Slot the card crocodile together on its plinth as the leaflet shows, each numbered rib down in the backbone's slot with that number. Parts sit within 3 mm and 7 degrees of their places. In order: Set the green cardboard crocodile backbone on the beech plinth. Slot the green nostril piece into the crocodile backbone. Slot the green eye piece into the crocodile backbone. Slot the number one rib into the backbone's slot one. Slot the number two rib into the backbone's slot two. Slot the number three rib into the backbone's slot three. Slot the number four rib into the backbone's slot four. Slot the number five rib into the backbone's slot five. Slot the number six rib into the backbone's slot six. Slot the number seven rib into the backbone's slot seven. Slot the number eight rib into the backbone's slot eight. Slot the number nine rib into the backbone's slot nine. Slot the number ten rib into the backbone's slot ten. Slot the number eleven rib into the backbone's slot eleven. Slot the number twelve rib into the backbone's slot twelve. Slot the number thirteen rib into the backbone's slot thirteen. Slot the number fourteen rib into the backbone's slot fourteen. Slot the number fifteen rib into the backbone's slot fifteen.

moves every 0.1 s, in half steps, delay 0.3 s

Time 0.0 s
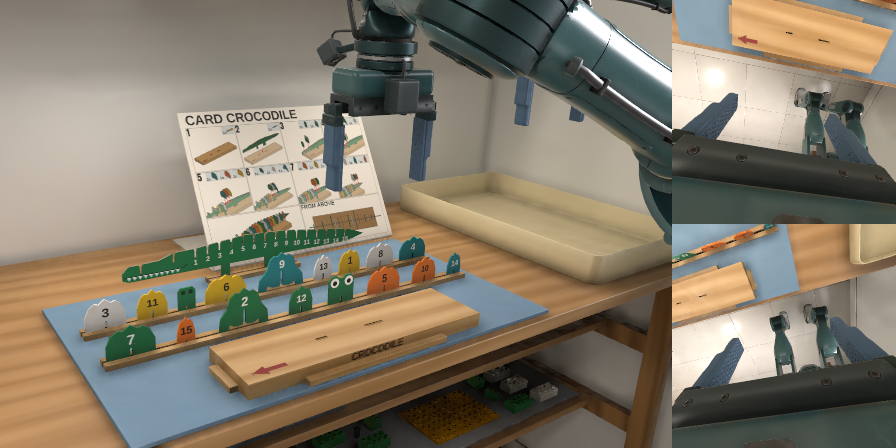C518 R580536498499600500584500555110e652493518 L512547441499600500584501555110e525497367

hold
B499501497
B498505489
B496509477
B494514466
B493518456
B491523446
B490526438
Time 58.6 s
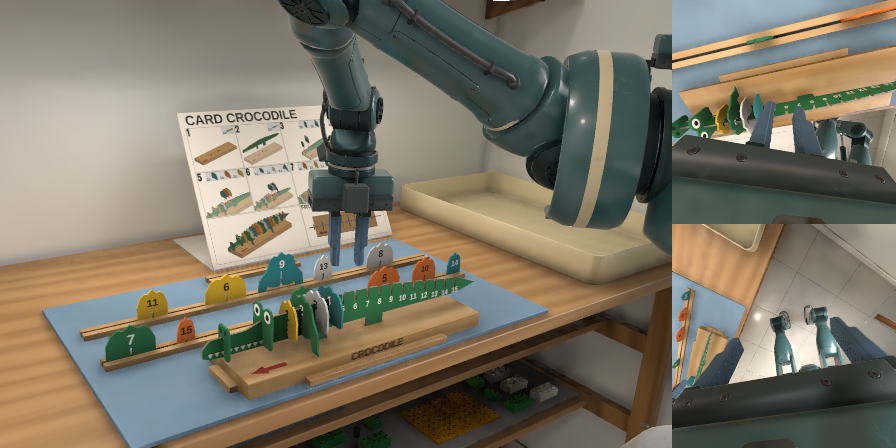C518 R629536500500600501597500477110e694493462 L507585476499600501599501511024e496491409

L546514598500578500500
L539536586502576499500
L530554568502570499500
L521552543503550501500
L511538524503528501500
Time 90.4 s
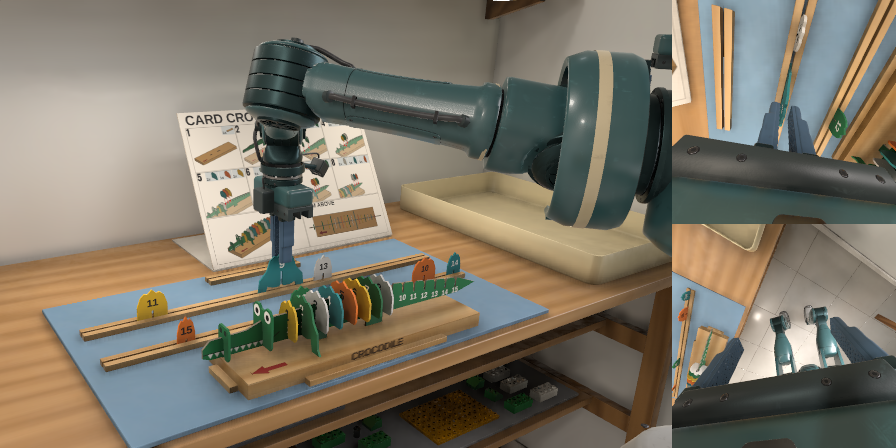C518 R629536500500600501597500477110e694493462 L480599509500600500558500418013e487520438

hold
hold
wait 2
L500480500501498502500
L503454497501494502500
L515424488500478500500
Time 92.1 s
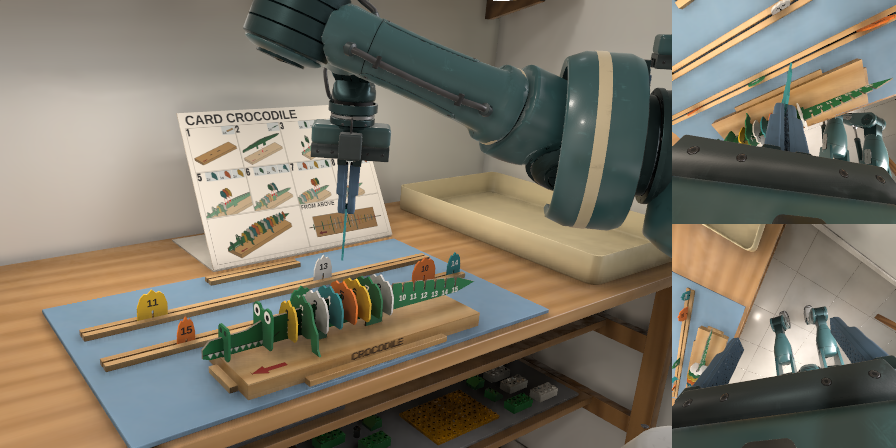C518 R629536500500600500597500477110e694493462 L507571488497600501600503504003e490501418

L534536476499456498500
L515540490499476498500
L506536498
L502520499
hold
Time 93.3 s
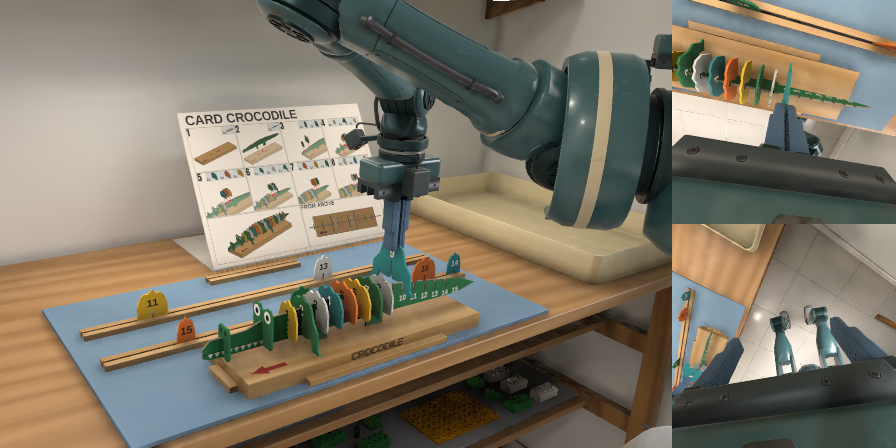C518 R629536500500600501597500477110e694493462 L522580478498600502582501558003e493495415

L500524500499500498500
L500534500
L500542500
L502542499
L502532499
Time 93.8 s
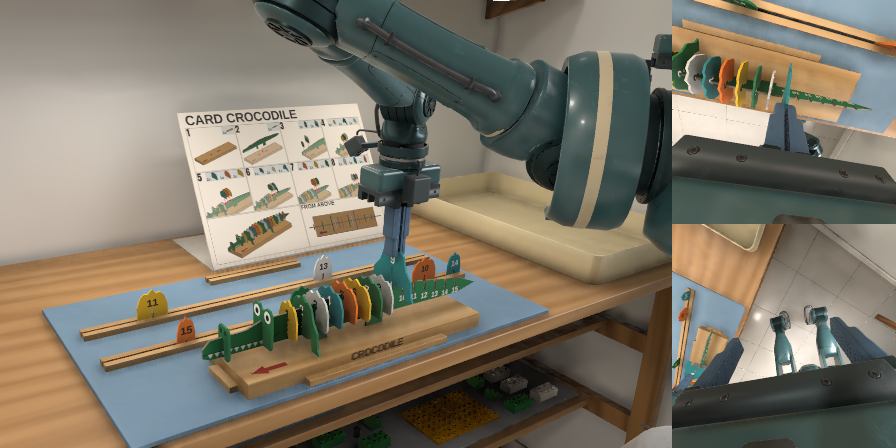C518 R629536500500600501597500477110e694493462 L523584478498600501582501558003e492496417

L500518500
L500508500
hold
hold
L500500500500500500510
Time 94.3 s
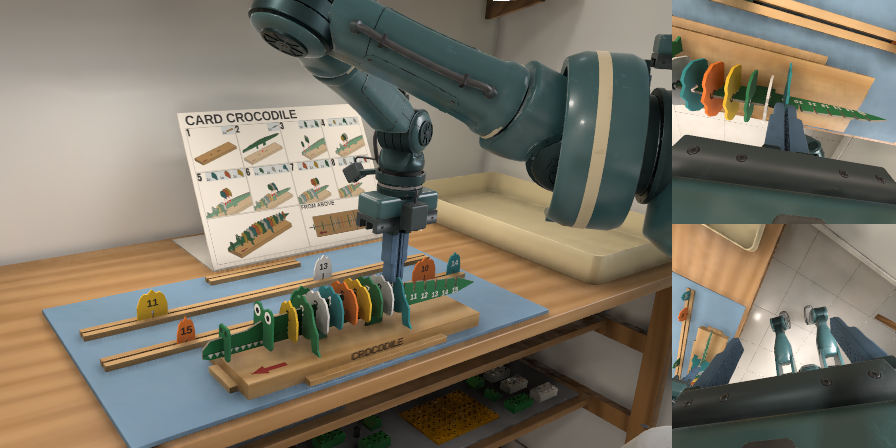C518 R629536500500600501597500477110e694493462 L523593478499600501582501558003e491499422

hold
hold
hold
hold
hold
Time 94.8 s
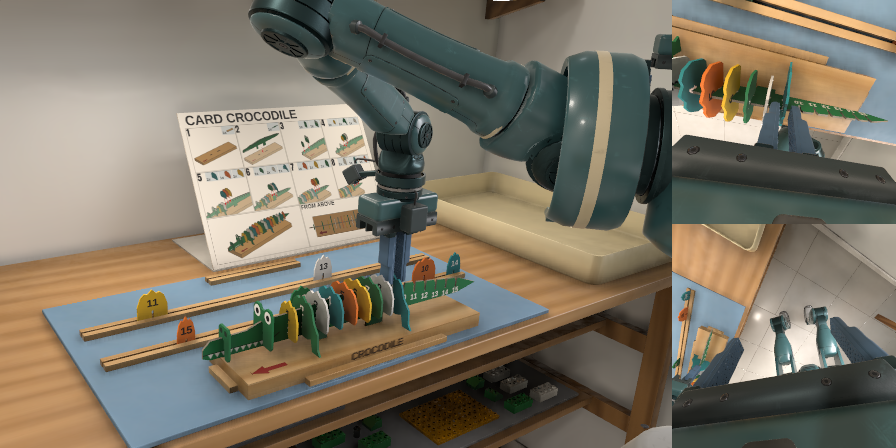C518 R629536500500600501597500477110e694493462 L523593478499600501582501558013e491499422

hold
L500482500
L501464502
L502462506500508500500
L505470513500518500511
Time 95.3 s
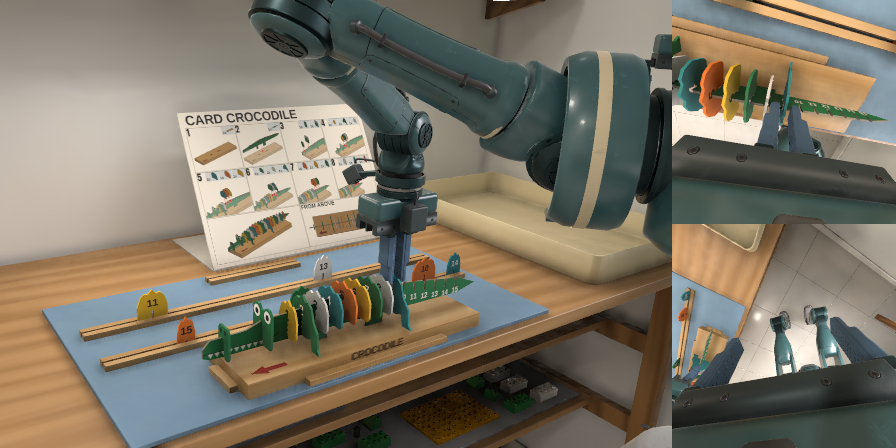C518 R629536500500600501597500477110e694493462 L523593478499600501582501558013e491499422

L512484532500540500500
L519496550500562500500
L528502573500574500500
L536502587500578500500
L539502596500580500500
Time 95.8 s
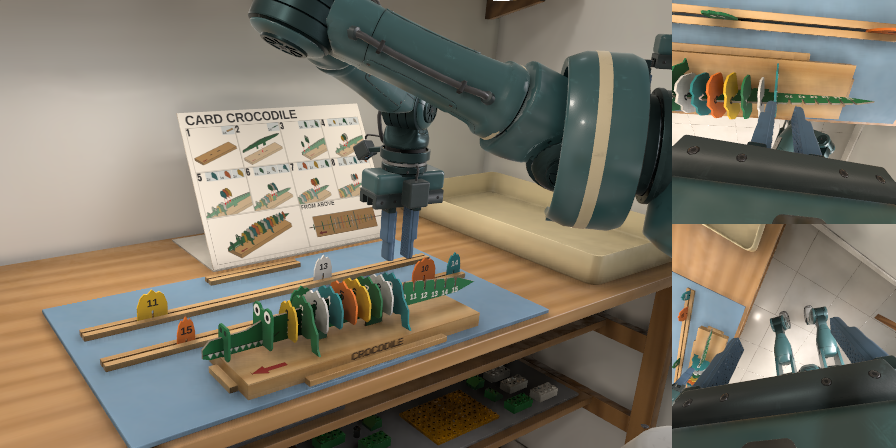C518 R629536500500600501597500477110e694493462 L525585483499600501592501539024e491499421

L540502598501580502500
L540506598501580502500
L537514595503580501500e545626594
L533536581503576501500e545586573
L526552563503570501500
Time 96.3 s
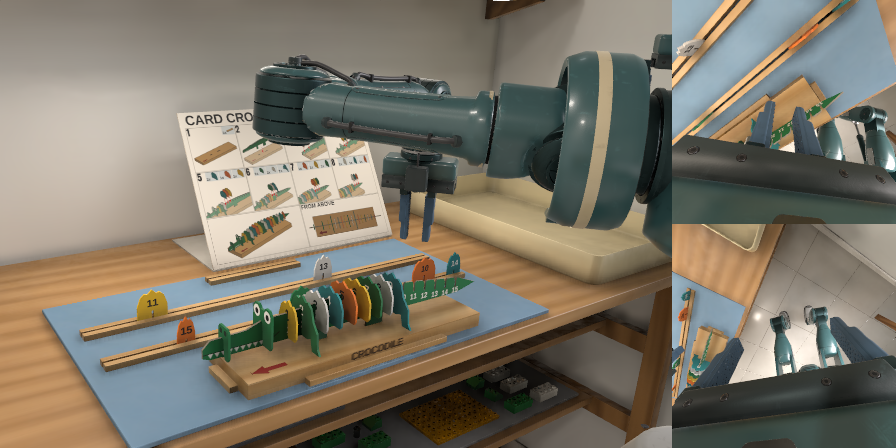C518 R629536500500600501597500477110e694493462 L535586509500600500592501461024e490535450

L516552541500550500500
L507538523501528502500
L504520509503512501500
hold
hold
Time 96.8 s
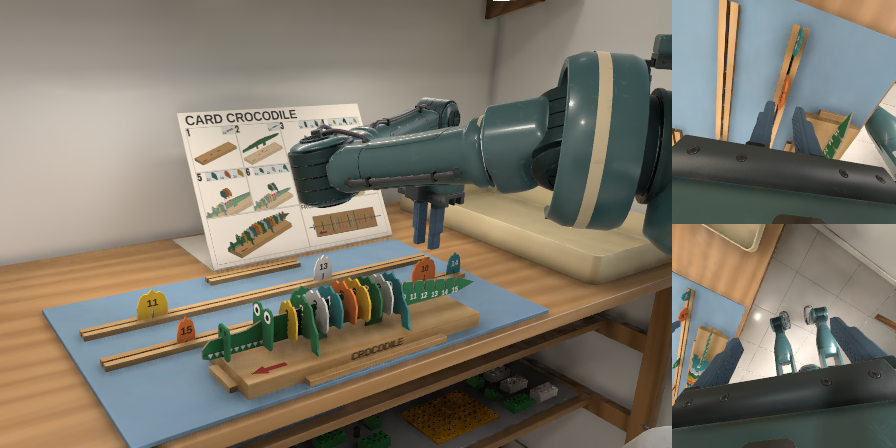C518 R629536500500600501597500477110e694493462 L541596524500600499561499421024e498549462

hold
L497518499500500500489
L497532497
L497532497
L499522498
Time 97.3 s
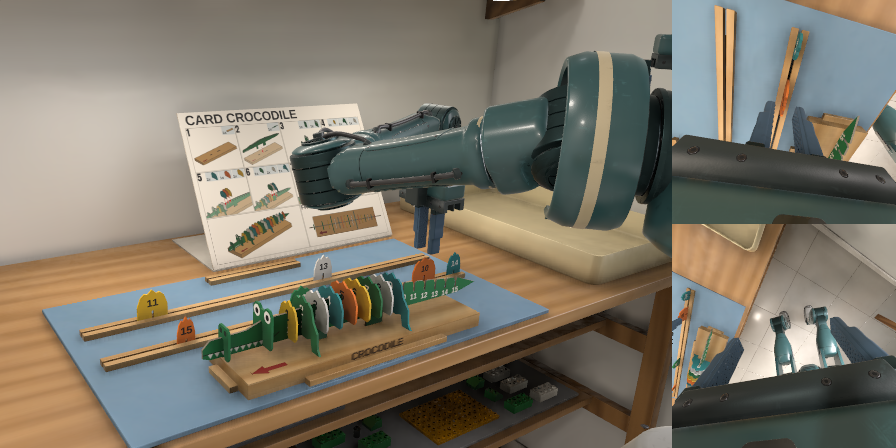C518 R629536500500600501597500477110e694493462 L542598524500600501558501419023e499550463

hold
L500504500
hold
L500500500499500498488
hold
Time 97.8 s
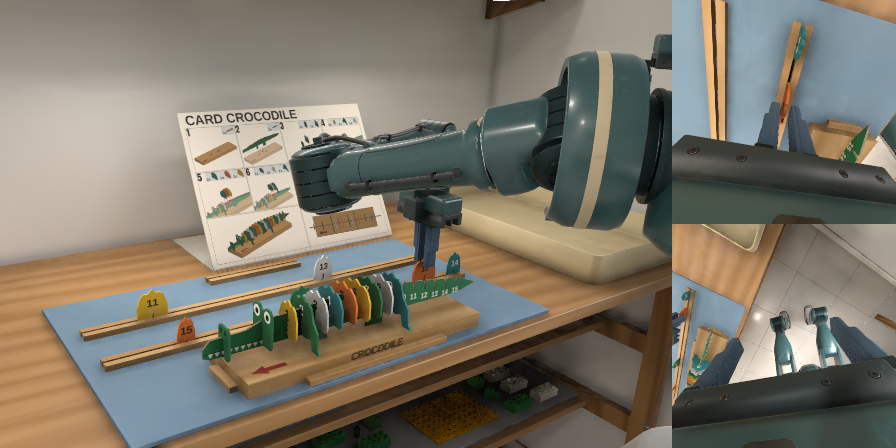C518 R629536500500600501597500477110e694493462 L541604524500600501558501419013e499551462

hold
hold
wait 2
L500482500
L499462498501496502500
L496434489499482503500
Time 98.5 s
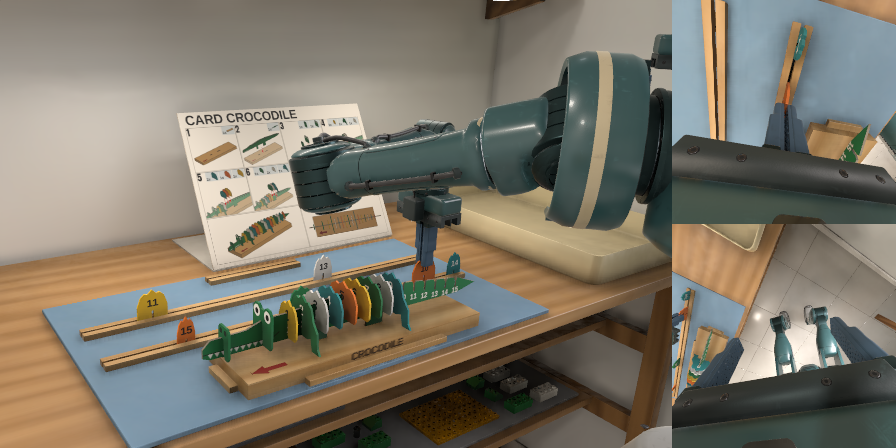C518 R629536500500600501597500477110e694493462 L541604524500600500558500419003e499551461

L491414478498466501500
L484406459500448500500
L480412443500434500500
L476438426500426500500
L472464416498424501500
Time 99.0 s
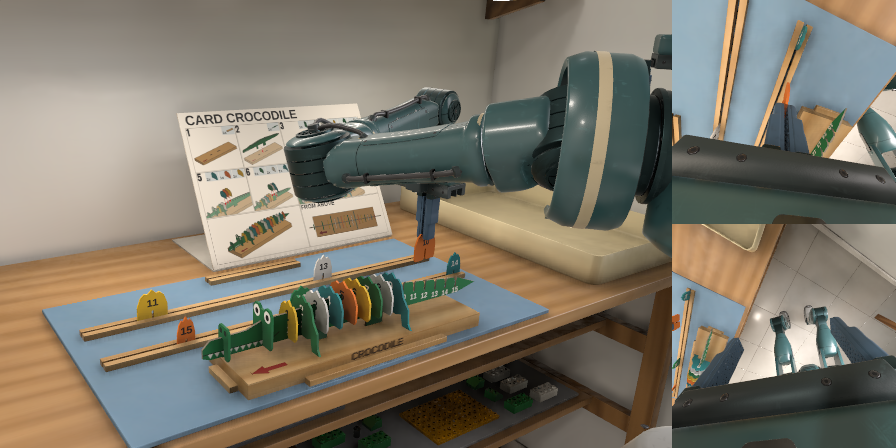C518 R629536500500600501597500477110e694493462 L539586519500600501576501435003e495544459

L472486410498426501500
L472496410499426498500e487368398
L473500412499424498500
L474502420501424497500
L479514433499428498500
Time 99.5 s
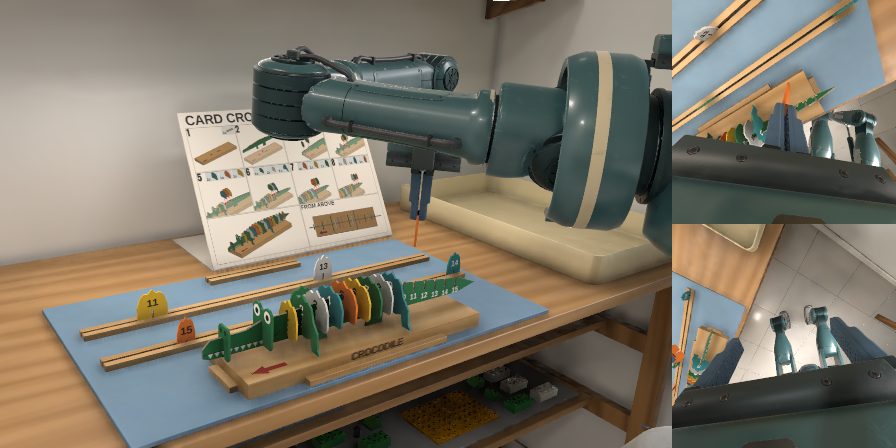C518 R629536500500600500597500477110e694493462 L533576500498600501600502491003e488524443

L484524448499436498500
L490528469500456500500
L494526485500476500500
L498518494500490500500
L497506499
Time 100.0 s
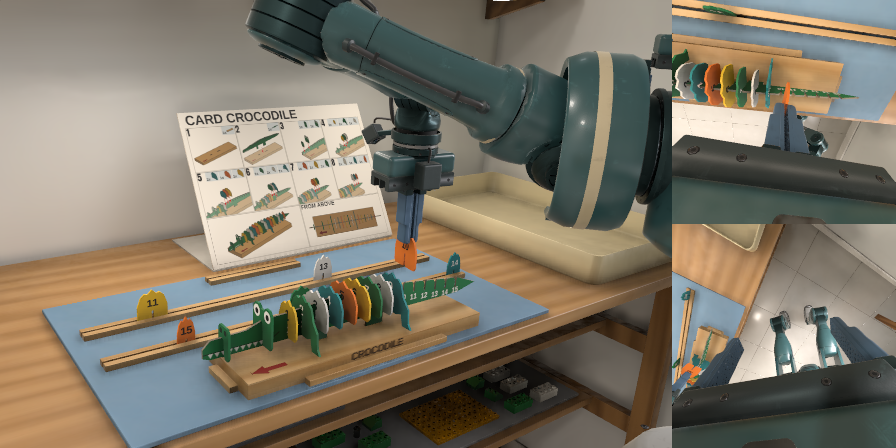C518 R629536500500600500597500477110e694493462 L527580482498600501585501552003e490501422

hold
hold
L503504501
L505506502
L503508503
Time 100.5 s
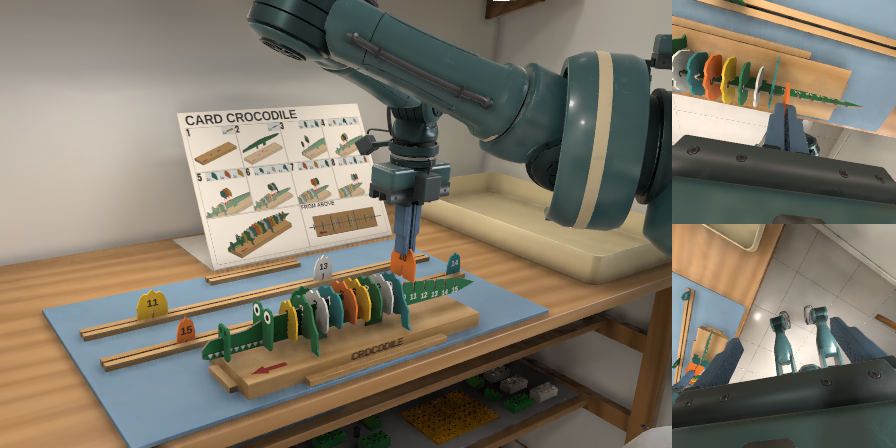C518 R629536500500600501597500477110e694493462 L527582481498600502581501558003e491500421

L501512502
L500522500499500498500
L502530499
L500534500
L500534500
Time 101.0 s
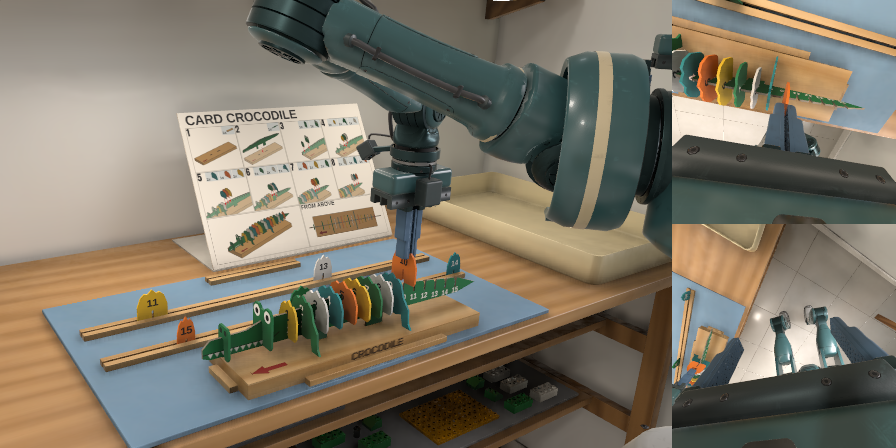C518 R629536500500600501597500477110e694493462 L527585481498600502582501558003e490501422

L500528500
L500518500
hold
hold
L500500500
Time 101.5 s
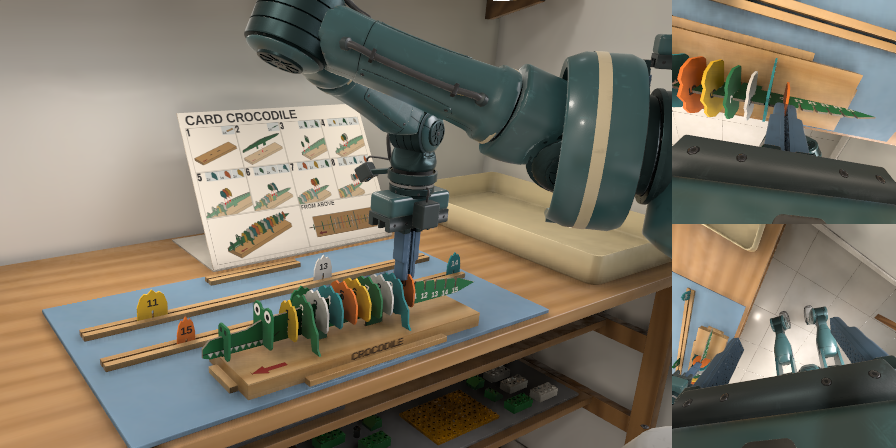C518 R629536500500600501597500477110e694493462 L527594481499600501581501558003e489503427

hold
L500500500501500502510
hold
hold
hold
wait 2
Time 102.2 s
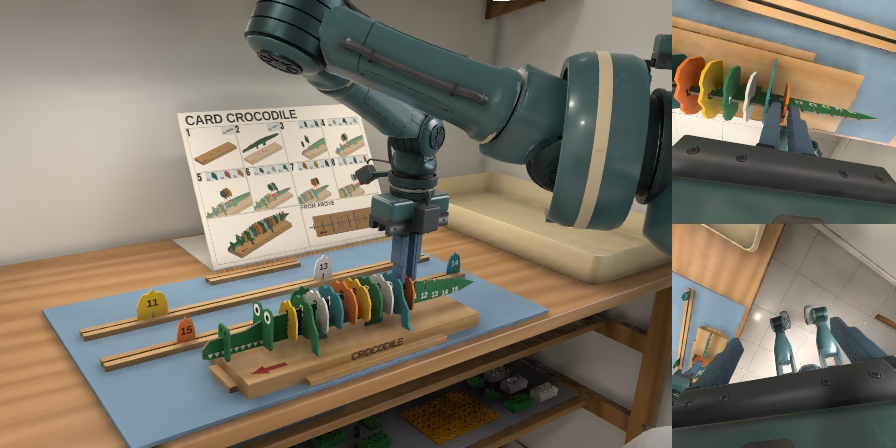C518 R629536500500600501597500477110e694493462 L527594481498600501582501558013e489503427

L500482500
L500464500
L493458498500504500500
L480466499499510498511
L451480500499524498500
L422494498500540500500
L396500497500552500500e507492457
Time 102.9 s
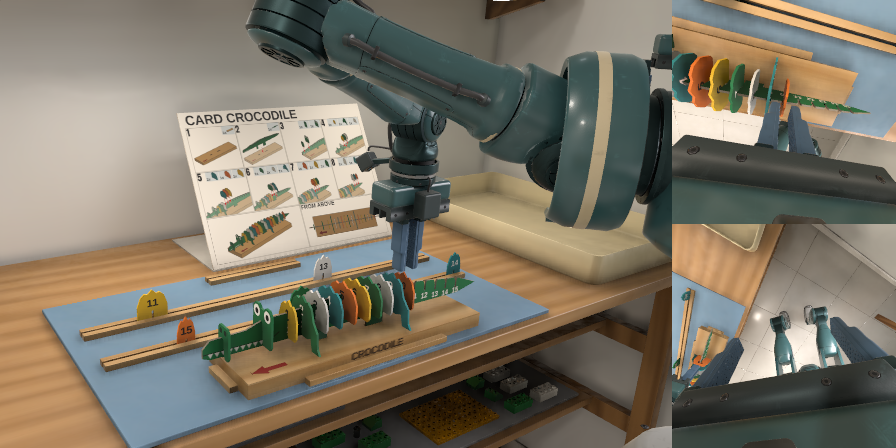C518 R629536500500600501597500477110e694493462 L527588481498600502582501557013e490501423

L381502496500558500500
L374502495500562500500
L372500496501564502500
L373500497501564502500
L373502497499562503500
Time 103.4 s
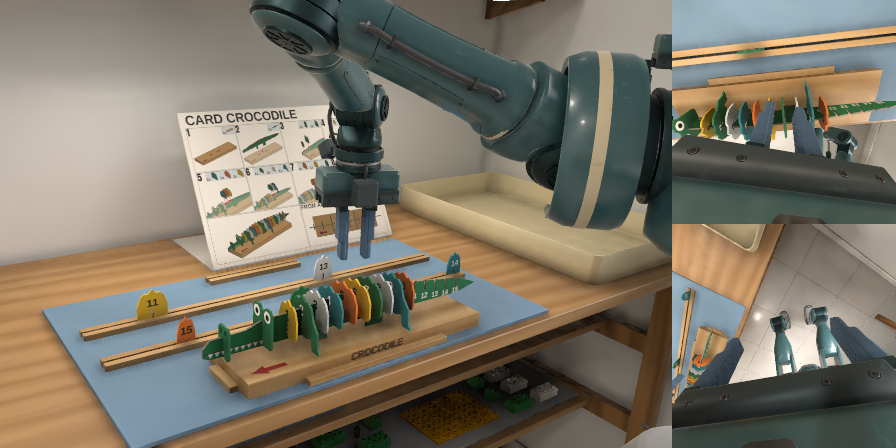C518 R629536500500600501597500477110e694493462 L505585480500600501597500523024e492498413

L372502496499562503500
L372502496500564500500
L373508497500564500500
L375516497501562502500
L388538498501556502500
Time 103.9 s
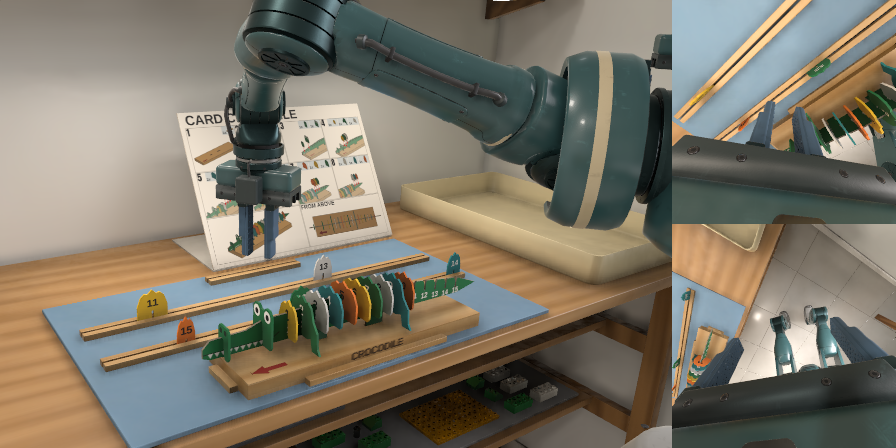C518 R629536500500600501597500477110e694493462 L470585478500600500594500467024e490503411

L407556497499548503500
L438554500499534503500
L467538502501518502500
L488518502501508502500
hold
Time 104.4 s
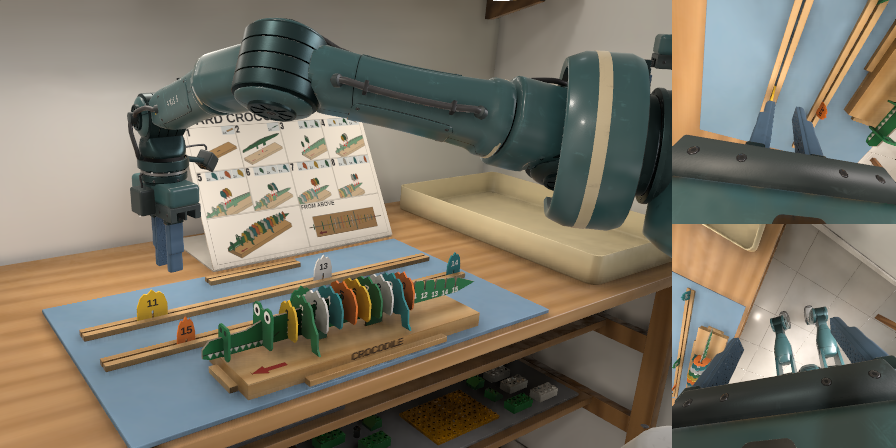C518 R629536500500600501597500477110e694493462 L440593476502600500565499424024e486516422

hold
hold
L497516499501500502489
L497532499
L500530500
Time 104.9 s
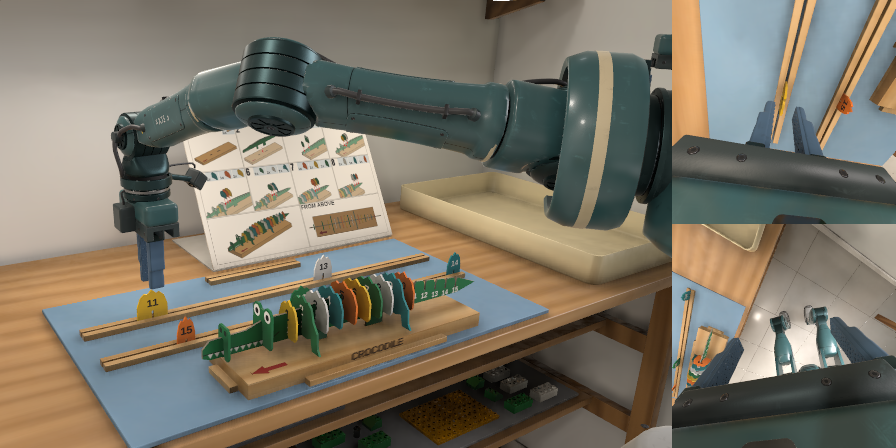C518 R629536500500600501597500477110e694493462 L436598477501600500558499418024e486520426

L501520502
L500510500
hold
hold
L500500500500500500488
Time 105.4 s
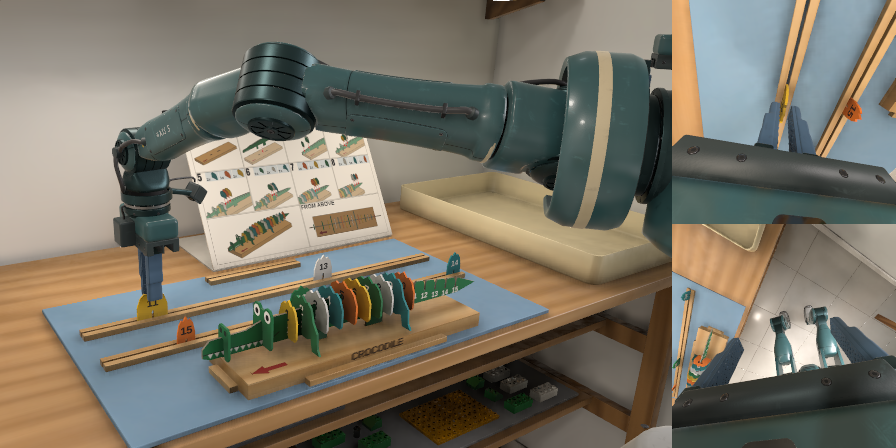C518 R629536500500600501597500477110e694493462 L435603476500600500558500418013e485521428

hold
hold
hold
hold
hold
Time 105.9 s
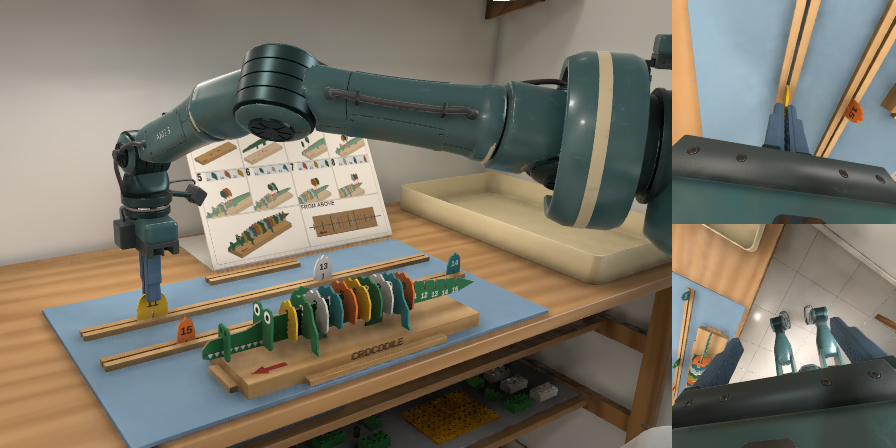C518 R629536500500600501597500477110e694493462 L435604476500600500558500418003e485521428

L500484500
L504462500500498500500
L520434501500490500500
L540414504500480500500
L564408505500468500500
L586416506500460500500
L605438507499452498500
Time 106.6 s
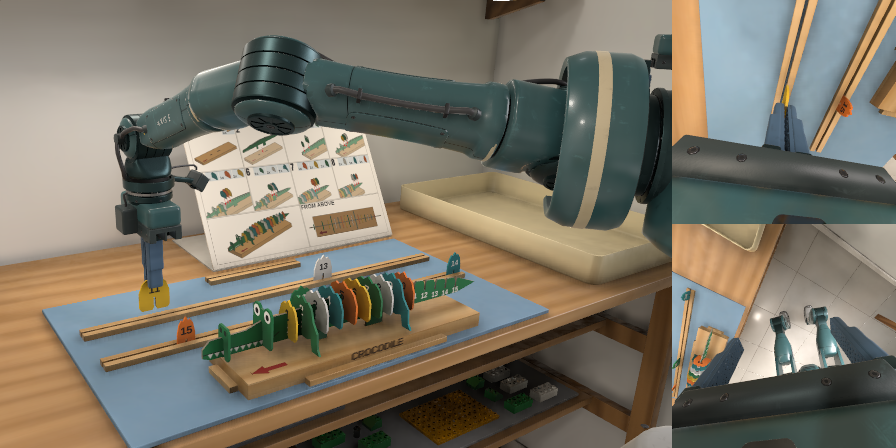C518 R629536500500600501597500477110e694493462 L437596477500600500560500420003e486518424

L616460507501446497500
L622482507501444497500
L623496508501444497500
L623502508499442498500
L623502508499442498500
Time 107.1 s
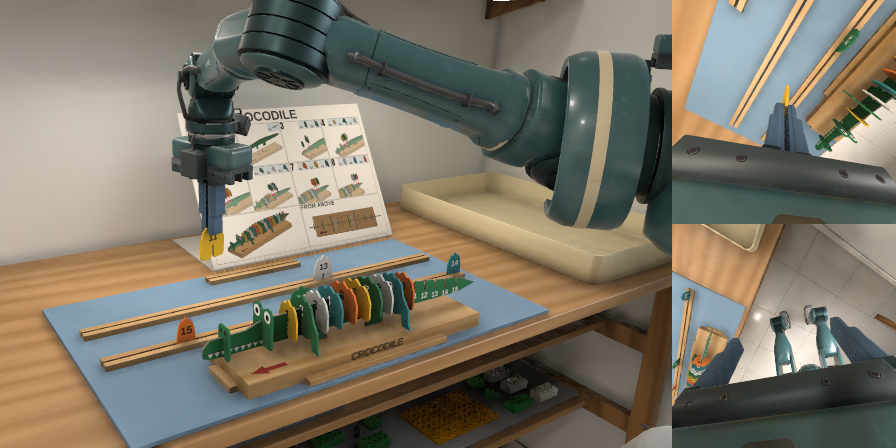C518 R629536500500600500597500477110e694493462 L460577479498600501586502449003e490505411

L622502507501444497500
L622502507501444497500
L622502507500444496500
L621502509500444496500
L615502509501444497500
